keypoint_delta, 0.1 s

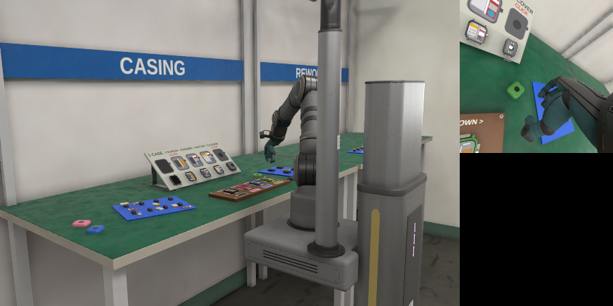R 159 299 1628, -3 100 -4, -20 3 98, 28, tips 13 11 90, 13 67 92, 5 36 63. Base. Camera 364, 0 15 99, 100 2 0

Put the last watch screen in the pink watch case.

R548514565489501500523500510t500500500i500500500m500500499 B500500500
